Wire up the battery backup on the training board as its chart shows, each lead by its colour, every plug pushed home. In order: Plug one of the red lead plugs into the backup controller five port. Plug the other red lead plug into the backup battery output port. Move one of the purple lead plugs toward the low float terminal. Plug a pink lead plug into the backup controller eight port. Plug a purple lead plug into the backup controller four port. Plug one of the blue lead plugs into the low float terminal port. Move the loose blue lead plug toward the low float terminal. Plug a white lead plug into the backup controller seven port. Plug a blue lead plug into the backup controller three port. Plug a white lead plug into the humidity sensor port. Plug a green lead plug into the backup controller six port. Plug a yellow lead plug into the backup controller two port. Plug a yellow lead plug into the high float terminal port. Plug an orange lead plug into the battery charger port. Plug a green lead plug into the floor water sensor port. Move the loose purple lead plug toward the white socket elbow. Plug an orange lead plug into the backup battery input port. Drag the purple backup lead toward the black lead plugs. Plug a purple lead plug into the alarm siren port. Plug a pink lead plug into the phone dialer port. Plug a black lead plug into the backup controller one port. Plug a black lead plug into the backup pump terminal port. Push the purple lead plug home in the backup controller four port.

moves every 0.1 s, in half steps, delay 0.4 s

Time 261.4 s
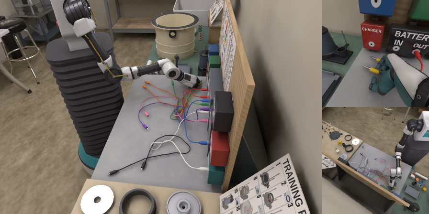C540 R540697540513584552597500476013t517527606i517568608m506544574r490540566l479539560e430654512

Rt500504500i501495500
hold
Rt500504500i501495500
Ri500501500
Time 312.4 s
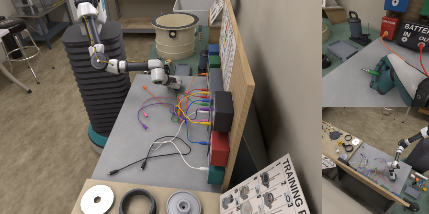C540 R513698536492584553599500515003t518532607i518558608m507543574r490540566l479539560e415641519

Rm500500497r500500497
Rt502520489m500500497r500500497l501501498
Rm500500497r500500497l500500498
hold
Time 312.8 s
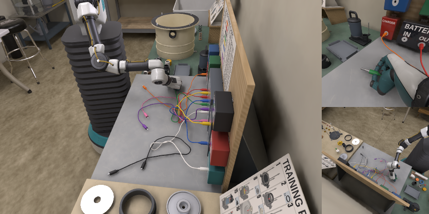C540 R513698536492585553599500515001t518534606i519556607m507543571r490540564l479539557e415641519

R497498503m500500497r500500497l500500498
R499474502500504500500
R500448500500510500500
R503430497500520500500t501516491i503485491m500501498r500501498l500501499
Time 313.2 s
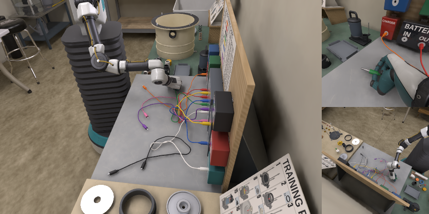C540 R513698536492584553599500515000t518535606i519557607m507543567r490540560l479540554e415641519

R504428495500528500500t501511494i502489494m500501498l500501498
R505436494500532500500t501509496i502491496
R507444492500534500500m500501499r499501499l500501499
R508452491500536500500t501511494i502489493
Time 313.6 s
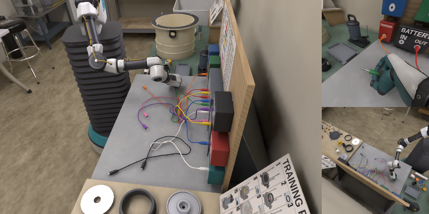C540 R513692536495584553599500510000t518535606i519557607m507543565r490540558l479540552e413640517

R509456489500538500500t501510495i501489494r499502499l500501500
R511460488500540500500t502512493i502488492
R513462485500542500500t502514492i503486492
R516466482500548500500t502516491i503484490
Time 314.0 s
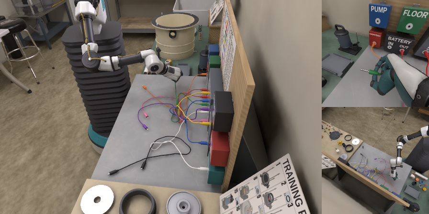C540 R515679534507585553599500487002t518534606i520557608m507545563r490542556l478541551e407635511

R520464480500554500500t502518490i503483489
R521462479500560500500t502520488i504482488
R523460477500566500500
R522460474500568500500t503520488
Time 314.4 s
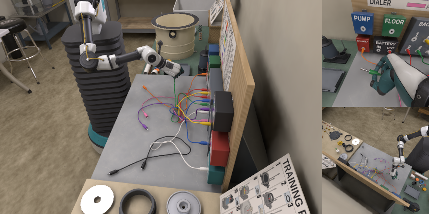C540 R518672530521585549591500460002t518534606i519557608m507545562r490543556l478542551e404635510

R524460476500568500500
R525458474500568500500
R527458476499566502500
R532462472499568502500
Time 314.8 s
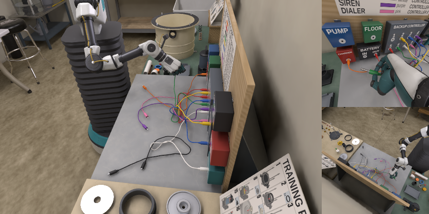C540 R523664525540584535566500425001t517534606i519556607m507545562r490543556l478542551e407643519

R541470475499566502500
R554484475500560500500
R561498479500548500500
R556510485499528502500
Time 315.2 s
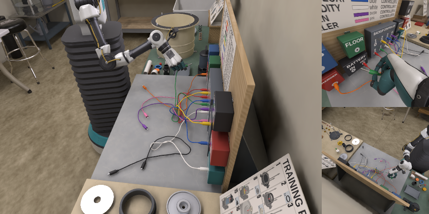C540 R528656518552584514525500403001t518534606i519556607m507545562r490543556l478542551e421650536

R545514491499512502500
R524510497
hold
Rt502516491i503485491
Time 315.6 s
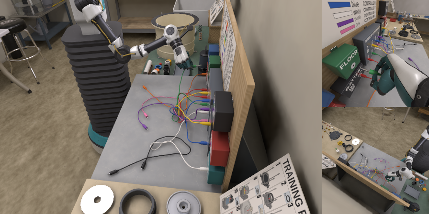C540 R539654512554584493487500401001t518534606i519556607m507545562r490543556l478542551e441646550

Rt502512494i502489494m500500499r500501499l500501499
Rt502509495i502491495
hold
Rm500500501l501499501
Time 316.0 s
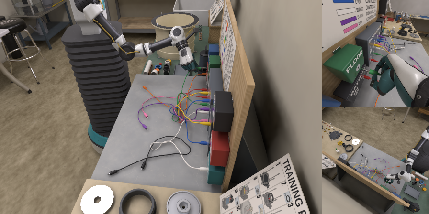C540 R544656511553585492484500401001t518534606i519556607m507545562r490543556l478542551e447642553

R499496502500502503500
R502494501502506510500
R506494500502510515500
R507494501503510518500
